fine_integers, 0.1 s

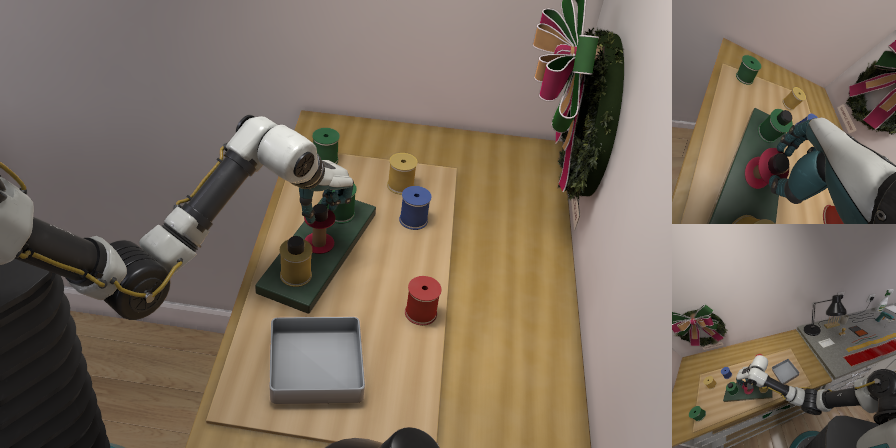R 584 -241 1000, 0 1 -100, 100 9 0, 36, tips 15 21 124, 24 72 125, 6 72 125, -10 41 66, -21 40 59. Base. Camera -198 -976 1945, 55 49 -67, 69 -73 3
58406,-24118,99953,-21211,-23123,-103,3598,1493,2117,12424,2379,7191,12521,628,7241,12500,-978,4073,6560,-2110,3974,5896,0,0,0

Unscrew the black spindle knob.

58489,-24097,99966,-26238,-17302,4,3621,1468,2079,12425,2381,7245,12524,630,7234,12504,-980,4075,6542,-2118,3874,5992,11,2,-1
